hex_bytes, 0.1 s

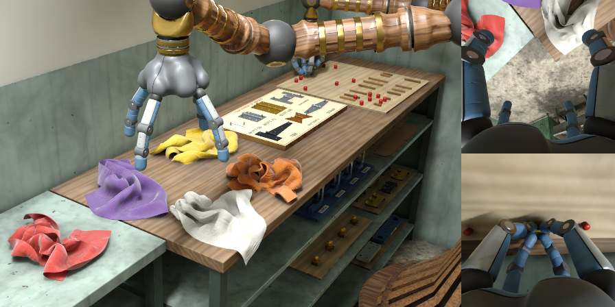R 318 717 2302, 0 100 0, -99 0 -14, 15, tips 0 -17 179, 18 0 179, 0 18 179, -17 0 179. L -98 486 1081, 0 100 0, 49 0 87, 195, tips 0 110 179, 110 0 179, 0 -110 179, -110 0 179. Base. Camera 746, 1 43 90, 100 -2 0

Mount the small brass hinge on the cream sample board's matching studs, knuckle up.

800800800800800800F358008247FE7DF8008008007DF800821801800800800800800800800000800800800800800800800800800800800800800800800
